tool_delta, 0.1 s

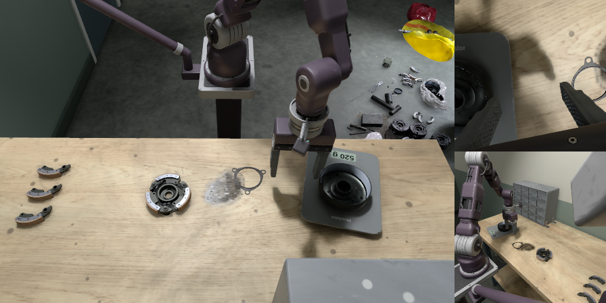R 141 613 439, 1 100 0, -100 1 6, 82. Camera 678, -1 78 63, 100 1 0

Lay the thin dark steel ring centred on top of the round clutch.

R492554513500499503500
